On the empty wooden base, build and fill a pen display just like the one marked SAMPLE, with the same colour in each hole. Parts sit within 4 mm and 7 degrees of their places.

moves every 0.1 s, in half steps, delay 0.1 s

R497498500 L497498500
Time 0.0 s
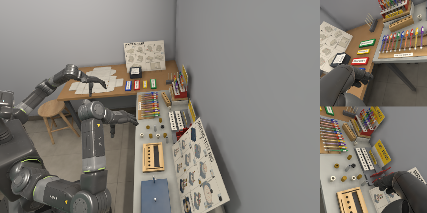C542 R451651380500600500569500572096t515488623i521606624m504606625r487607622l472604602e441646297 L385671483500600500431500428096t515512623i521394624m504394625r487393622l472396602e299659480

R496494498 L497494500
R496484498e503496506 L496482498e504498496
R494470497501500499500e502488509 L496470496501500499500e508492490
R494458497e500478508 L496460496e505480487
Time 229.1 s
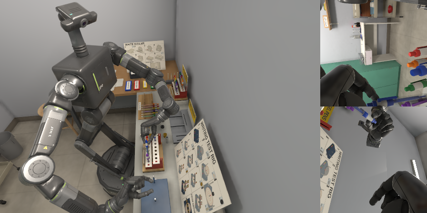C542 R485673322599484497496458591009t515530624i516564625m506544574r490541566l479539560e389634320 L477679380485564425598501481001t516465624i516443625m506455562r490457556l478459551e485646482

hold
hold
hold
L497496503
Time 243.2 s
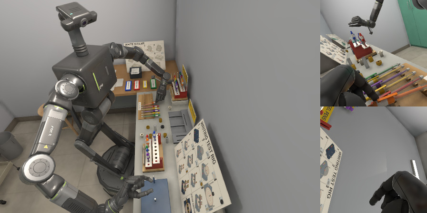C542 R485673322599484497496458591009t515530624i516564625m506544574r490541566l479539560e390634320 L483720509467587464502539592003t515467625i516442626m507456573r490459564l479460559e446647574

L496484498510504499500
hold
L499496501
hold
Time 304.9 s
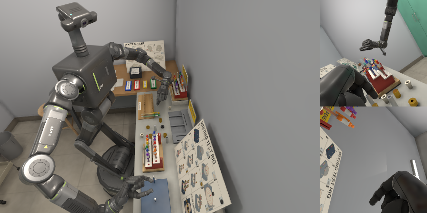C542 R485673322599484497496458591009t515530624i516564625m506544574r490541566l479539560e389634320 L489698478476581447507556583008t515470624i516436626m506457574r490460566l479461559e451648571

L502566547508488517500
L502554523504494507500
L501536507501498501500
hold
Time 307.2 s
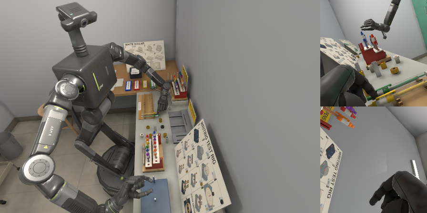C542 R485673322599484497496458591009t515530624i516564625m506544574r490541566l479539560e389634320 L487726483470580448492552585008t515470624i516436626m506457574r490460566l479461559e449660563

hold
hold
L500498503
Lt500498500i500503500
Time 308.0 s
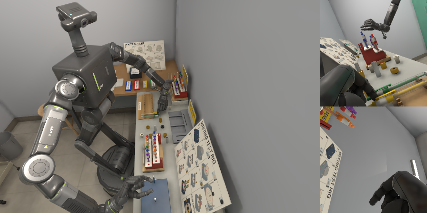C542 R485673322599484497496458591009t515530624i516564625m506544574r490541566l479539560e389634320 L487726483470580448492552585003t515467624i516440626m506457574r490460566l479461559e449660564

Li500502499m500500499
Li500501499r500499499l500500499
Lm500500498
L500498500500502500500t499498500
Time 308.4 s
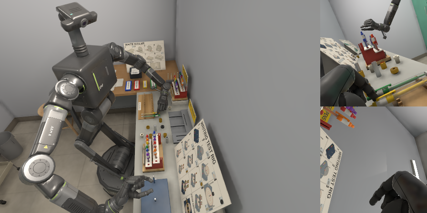C542 R485673322599484497496458591009t515530624i516564625m506544574r490541566l479539560e389634320 L487726483470580448492552585004t515468624i516441625m506457574r490460565l479461559e449660564

L500492500504504499500i500501500e511486503
L499484499509508498500
L499478499511510498500t500498499
L497478497514510498500
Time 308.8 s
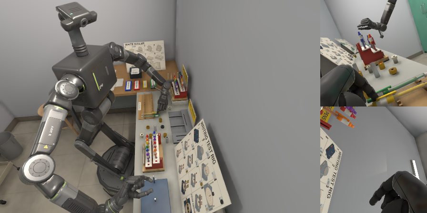C542 R485673322599484497496458591009t515530624i516564625m506544574r490541566l479539560e390634320 L487724483469582453496549587003t515467625i516441626m506457572r490459565l479461558e451657564

L497474497517510498500
L496472498517510498500
L493474498516508499500
L493478498514506501500
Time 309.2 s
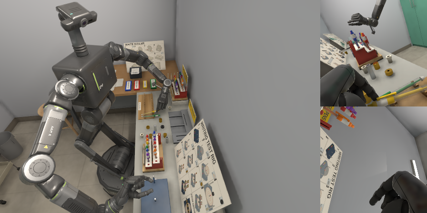C542 R485673322599484497496458591009t515530624i516564625m506544574r490541566l479539560e390634320 L486719483467588465503538592003t515467624i516441626m506457572r490459565l479461558e454653566

hold
hold
L500500503500500500500
hold
L500494500t501497500i501503499
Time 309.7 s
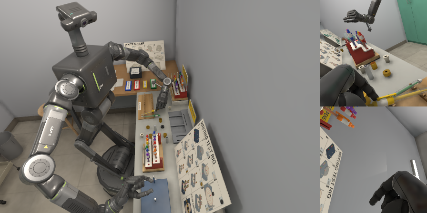C542 R485673322599484497496458591009t515530624i516564625m506544574r490541566l479539560e390634320 L485717483466589470505533594003t515467624i516441626m506457572r490459565l479461558e456650567

L500478500t501493498i501508497m500500498r500500498l500500499
L500458500t501488497i502511496m500500497r500500497l501500497
L497440497499502499500t501488496m500500497
L491426490497504497500m500500497r500500497l501499498
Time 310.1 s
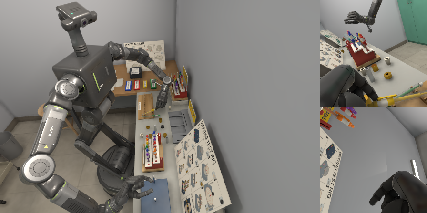C542 R485673322599484497496458591009t515530624i516564625m506544574r490541566l479539560e390634320 L485713483466589470505533594001t515466624i516443625m506457571r490459563l479461557e456648568

L481412476495508491500m500500497r500500497l501499498
L470406465491514487500t501490497i501511496m500500497l500500498e506462516
L465404459489516485500m500500497r500499497l500500498e509468510
L465404459489516485500
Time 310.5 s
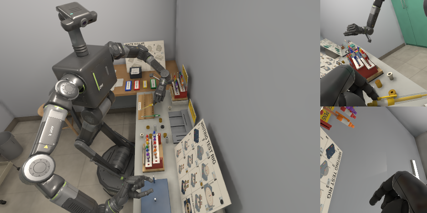C542 R485673322599484497496458591009t515530624i516564625m506544574r490541566l479539560e390634320 L482696478470590469512536592001t515465624i516442625m506456567r490460560l479460554e456641572

L465402456488516484500m500500497r500499498l500499498
L465402456488516484500
L465404456489516485500m500499498r500499498
L465404456488516484500
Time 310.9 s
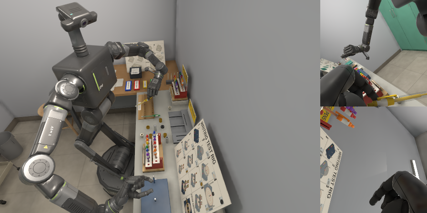C542 R485673322599484497496458591009t515530624i516564625m506544574r490541566l479539560e389634320 L475676468477591465527540587001t515465624i516442625m507456564r490459557l478459552e458637572

L468408448487518482500r500499499l500499499e541496471
L470418438485522478500e555502453
L476438430484524477500
L484458426483524475500
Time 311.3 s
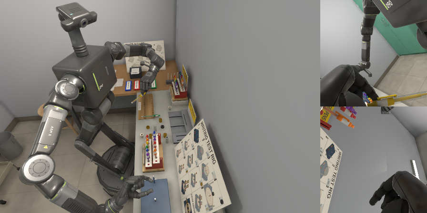C542 R485673322599484497496458591009t515530624i516564625m506544574r490541566l479539560e389634320 L468657457485591460544542579001t515465624i516442625m507455563r490458556l478458551e467636566

L492478423483524475500
L497490422483524475500
L498498421483524475500
L499500422483524475500
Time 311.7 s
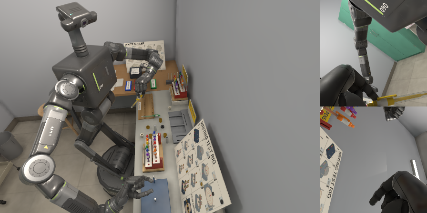C542 R485673322599484497496458591009t515530624i516564625m506544574r490541566l479539560e389634320 L466651440493587452565540564001t515465624i516442625m507455563r490458556l478458551e479641550

L504500421483524475500e535512414
L508500420483524475500e531506412
L515500419483524472500
L522500417483524472500
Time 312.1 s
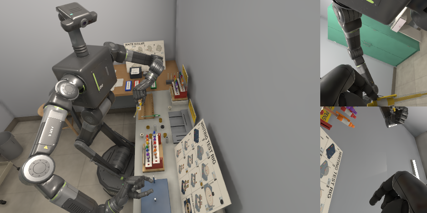C542 R485673322599484497496458591009t515530624i516564625m506544574r490541566l479539560e389634320 L468651422499582443582534547001t515465624i516442625m507455563r490458556l478458551e486644531

L532500414483524475500
L540500410483524475500
L547500409483524472500
L551500410483524472500
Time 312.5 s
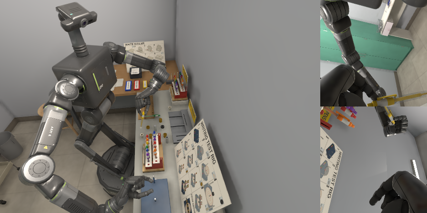C542 R485673322599484497496458591009t515530624i516564625m506544574r490541566l479539560e389634320 L474651403502574433594522528001t515465624i516442625m507455563r490458556l478458551e490645511

L551504413484524474500
L545516421485520478500
L529536449489514485500e490494444
L514554479495506491500
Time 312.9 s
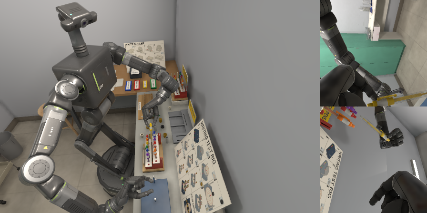C542 R485673322599484497496458591009t515530624i516564625m506544574r490541566l479539560e389634320 L485653384503566425599507509001t515465624i516442625m507455563r490458556l478458551e490642491

L504562499
L498564504
L498554504
L499542501
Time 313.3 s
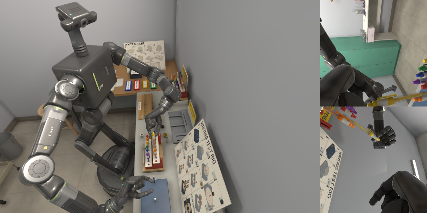C542 R485673322599484497496458591009t515530624i516564625m506544574r490541566l479539560e389634320 L487665381503564423600503506001t515465624i516442625m507455563r490458556l478458551e487646489

L499522501
hold
hold
hold
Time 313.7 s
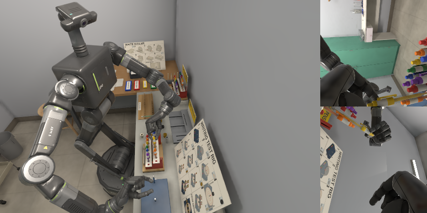C542 R485673322599484497496458591009t515530624i516564625m506544574r490541566l479539560e389634320 L487672381503564423600503507001t515465624i516442625m507455563r490458556l478458551e485649489

hold
hold
L497496506
hold
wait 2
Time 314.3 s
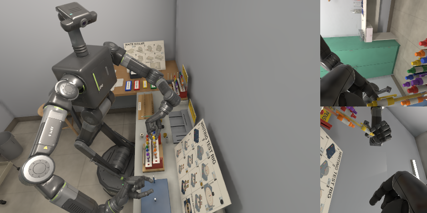C542 R485673322599484497496458591009t515530624i516564625m506544574r490541566l479539560e389634320 L487671381503564423600503507001t515465624i516442625m507455563r490458556l478458551e485649489

L499500501503504500500
L501502501506508500500
L501506501
L500510500503504500500
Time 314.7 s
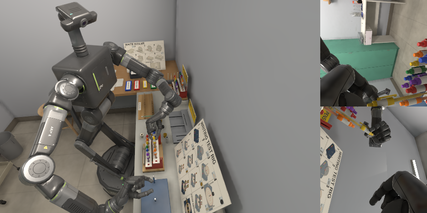C542 R485673322599484497496458591009t515530624i516564625m506544574r490541566l479539560e389634320 L487672381500566425600503503001t515465624i516442625m507455563r490458556l478458551e486648488

L499514501
L498512504
L498514504
L500512503
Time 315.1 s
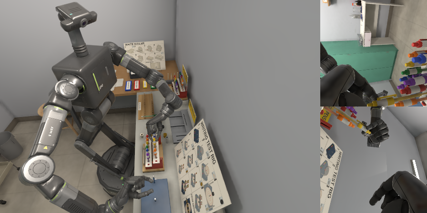C542 R485673322599484497496458591009t515530624i516564625m506544574r490541566l479539560e389634320 L487675381500567426600503502001t515465624i516442625m507455563r490458556l478458551e485649486

hold
L497500503
L497498503
hold
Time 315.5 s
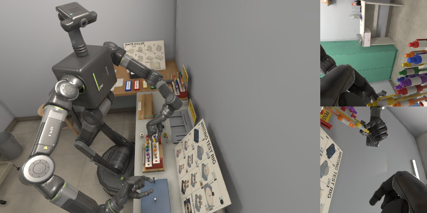C542 R485673322599484497496458591009t515530624i516564625m506544574r490541566l479539560e389634320 L487677381500567426600503502001t515465624i516442625m507455563r490458556l478458551e484649486

L499502501
L499516501
L497532503
L498542504e493512498
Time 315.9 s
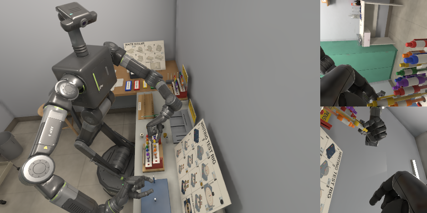C542 R485673322599484497496458591009t515530624i516564625m506544574r490541566l479539560e389634320 L487679381500567426600503502001t515465624i516442625m507455563r490458556l478458551e484650486

L500540503
L500532503
L497524503
L497518503
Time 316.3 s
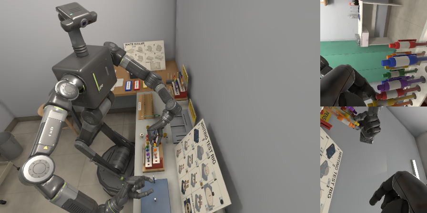C542 R485673322599484497496458591009t515530624i516564625m506544574r490541566l479539560e389634320 L487687381500567425600503502001t515465624i516442625m507455563r490458556l478458551e482653486

L500514503
L500508503
hold
hold
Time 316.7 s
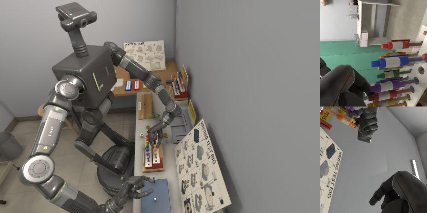C542 R485673322599484497496458591009t515530624i516564625m506544574r490541566l479539560e389634320 L487690381500567425600503502001t515465624i516442625m507455563r490458556l478458551e481654485

hold
hold
L499500501
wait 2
L498500504
hold
Lt502492498i501508498
Lt501497499i501503499
Lt500501500i500499500
Lt500501500
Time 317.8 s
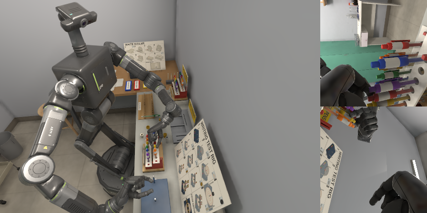C542 R485673322599484497496458591009t515530624i516564625m506544574r490541566l479539560e389634320 L487690381500567425600503502002t514465624i516442626m507455563r490458556l478458551e481654485

Lt500502500i499498500
L499498501t500502500
Lt501503500i500498500
Lt501502500i500497500m500501503r500501502l500501502
Lm500500504r500501504l500501503
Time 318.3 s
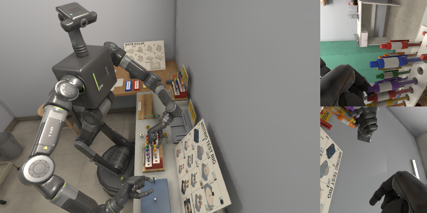C542 R485673322599484497496458591009t515530624i516564625m506544574r490541566l479539560e389634320 L487691381500567426600503502006t514469624i515439625m507455563r490458556l478458551e481654485

Lm500502506r500503505l501503504
Lm500500507r500501506l501501505
hold
Lm500499504r500499503l500500503
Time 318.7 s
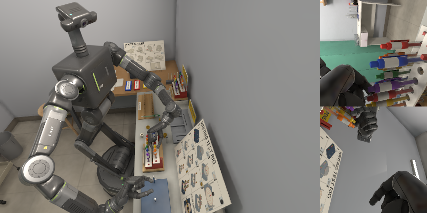C542 R485673322599484497496458591009t515530624i516564625m506544574r490541566l479539560e389634320 L487691381500567426600503502008t515469624i516436626m507457569r490460562l479461555e481654485

Lr500500502
Lm500500502r500500502l500500502
L500494503
L500478503
L498462507500498500500
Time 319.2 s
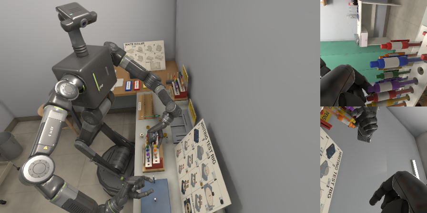C542 R485673322599484497496458591009t515530624i516564625m506544574r490541566l479539560e389634320 L487690381500567426600503502008t515470624i516436626m507456574r490460566l478461559e481654485

L499456523503494506500
L500460541505488514500
L501474561506482522500e510508564
L501488572509478524500
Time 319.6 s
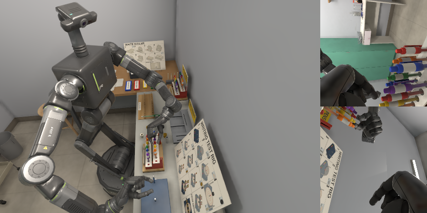C542 R485673322599484497496458591009t515530624i516564625m506544574r490541566l479539560e389634320 L487683385500568427599508507008t515470624i516436626m507456574r490459566l478461559e483653491

L502496579510476526500
L502498579510476529500
L502498577509476527500
L502498577510476529500
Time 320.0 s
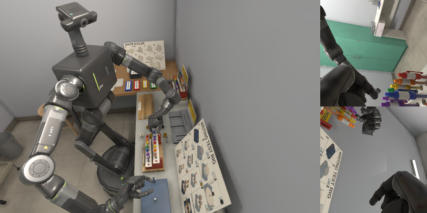C542 R485673322599484497496458591009t515530624i516564625m506544574r490541566l479539560e389634320 L488682401499573432594525525008t515470624i516436626m507456574r490459566l478461559e483657508

L502498577509476527500e486504580
L502498579509478527500
L503498581510476529500
L502498579510476529500
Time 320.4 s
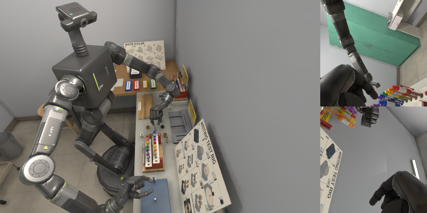C542 R485673322599484497496458591009t515530624i516564625m506544574r490541566l479539560e389634320 L488682417496577436581540542008t515470624i516436626m507456574r490459566l478461559e480659525

L502498577510476526500
L503498578510478526500
L503500578510476529500
L503502578510476529500e468482572
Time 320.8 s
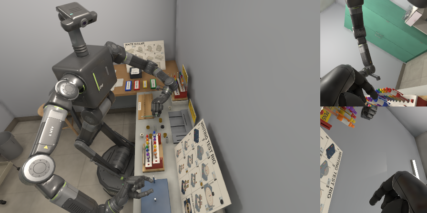C542 R485673322599484497496458591009t515530624i516564625m506544574r490541566l479539560e389634320 L489682434491580441563551559008t515470624i516436626m507456574r490459566l478461559e473658541

L503512578509478527500e467478568
L505520580510476526500
L503530578510476526500
L503542578510476529500
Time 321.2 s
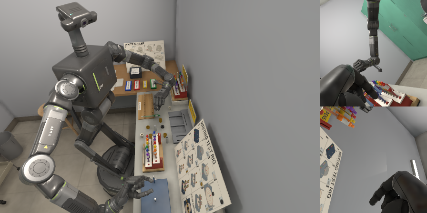C542 R485673322599484497496458591009t515530624i516564625m506544574r490541566l479539560e389634320 L489684450485581444541557571008t515470624i516436626m507456574r490459566l478461559e466654555

L503554578510478529500
L505562580510476529500
L505566580510476526500
L505568577510476526500
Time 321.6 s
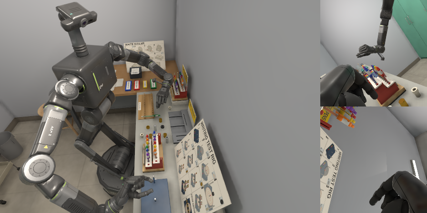C542 R485673322599484497496458591009t515530624i516564625m506544574r490541566l479539560e390634320 L489695466477581446516557580008t515470624i516436626m507456574r490459566l478461559e456652565

L503568568510480523500e478496517
L503566557508484520500e485502508
L503556533505490512500
L501542513
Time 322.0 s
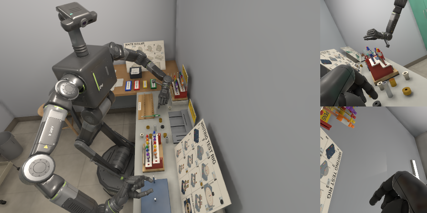C542 R485673322599484497496458591009t515530624i516564625m506544574r490541566l479539560e389634320 L490709480471580448494553585008t515470624i516436626m507456574r490459566l478461559e451652568

L501522501
L500508500
L500500500
hold
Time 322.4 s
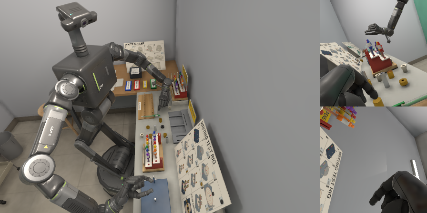C542 R485673322599484497496458591009t515530624i516564625m506544574r490541566l479539560e389634320 L490715482471580448491552585008t515470624i516436626m507456574r490459566l478461559e450655567

hold
hold
hold
L503498500
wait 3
L497516494500502500500
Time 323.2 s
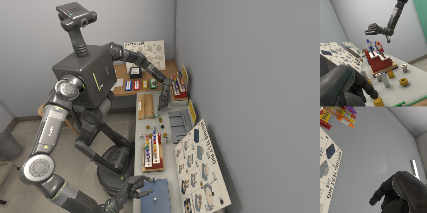C542 R485673322599484497496458591009t515530624i516564625m506544574r490541566l479539560e389634320 L490714482471580448491552585008t515470624i516436626m507456574r490459566l478461559e450655567

L495534488500504500500
L491542484
L491540484500502500500
L491536484500502500500
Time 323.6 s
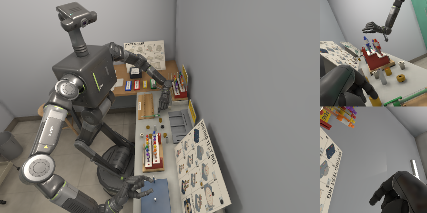C542 R485673322599484497496458591009t515530624i516564625m506544574r490541566l479539560e389634320 L489720479470580448493552585008t515470624i516436626m507456574r490459566l478461559e451659563

L491526487
L493514493
hold
hold
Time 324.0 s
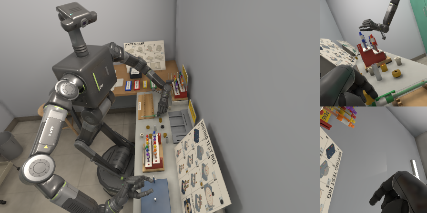C542 R485673322599484497496458591009t515530624i516564625m506544574r490541566l479539560e389634320 L487726476469580449494552585008t515470624i516436626m507456574r490459566l478461559e451662560

hold
L504498502
Lt500499501i500503500
L504498502t500496501i500505500
L501498501t500496500i500505500
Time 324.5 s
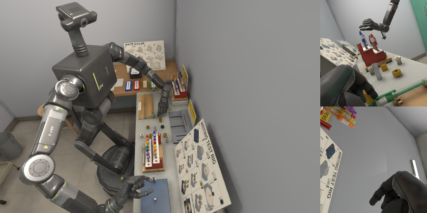C542 R485673322599484497496458591009t515530624i516564625m506544574r490541566l479539560e389634320 L488726477469580449494552585008t515470624i516437626m507456574r490459566l478461559e451662560

Lt500494500i501506500
Lt500498500i500503500
Lt500498499i500502499m500500499
Lr500500499l501500499
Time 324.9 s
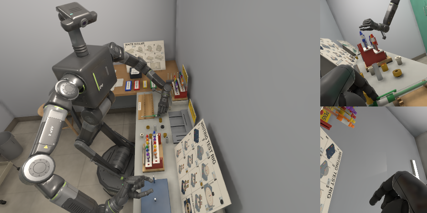C542 R485673322599484497496458591009t515530624i516564625m506544574r490541566l479539560e389634320 L488726477469580449494552585003t515466625i516441626m507456574r490459566l478461559e451662560

hold
L499498501m500500499
L499492501504504499500
L497484500509508498500
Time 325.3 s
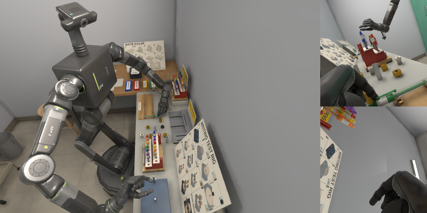C542 R485673322599484497496458591009t515530624i516564625m506544574r490541566l479539560e389634320 L488726477469580449494552585003t515466624i516441626m507456573r490460565l479461559e451662560

L499480499511510498500e521476508
L497478497513510499500
L494474497516510499500
L494472497517510498500
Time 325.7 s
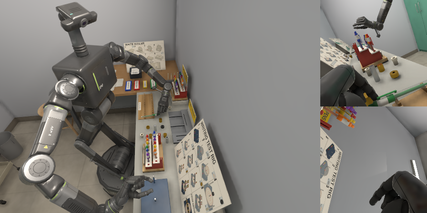C542 R485673322599484497496458591009t515530624i516564625m506544574r490541566l479539560e389634320 L487722476467584457500545589003t515466624i516441626m507456573r490460565l479461559e454658561

L493474498517508498500
L494478500514506498500
hold
L499494501
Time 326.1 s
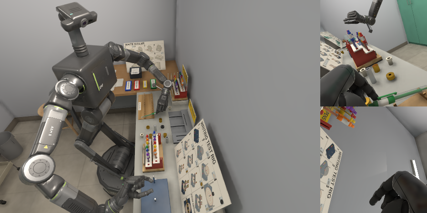C542 R485673322599484497496458591009t515530624i516564625m506544574r490541566l479539560e389634320 L486718476466589469506534594003t515466624i516441626m507456573r490460565l479461559e458653563

hold
hold
L500480500t500496499i500503499r500500499
L500458500t501492498i501508498m500500498r500500498l500500498
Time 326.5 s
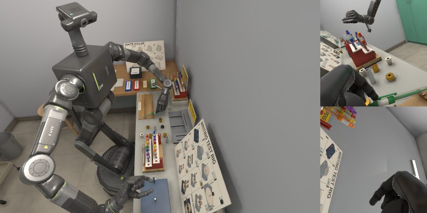C542 R485673322599484497496458591009t515530624i516564625m506544574r490541566l479539560e389634320 L486717476466589470506534594003t515466624i516441626m507456573r490460565l479461559e458653563

L500436500499502499500t501488496i502511496m500500497r500500497
L499422499496508496500i502511496m500500497l500500498
L500408494491514487500i502511496m500500497r500500497l500500498e508462517
L499402490487520480500m500500497l500500498
